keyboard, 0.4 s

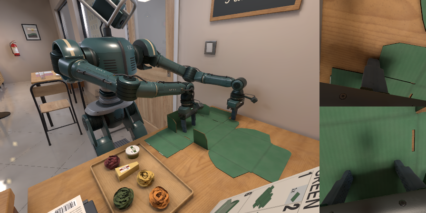R 149 419 692, 11 99 -10, -67 0 -74, 80. L 429 423 787, 4 100 4, -75 6 -66, 0. Base. Camera 1235, -1 40 92, 100 2 0

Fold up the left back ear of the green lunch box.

L> a2 r18 s2
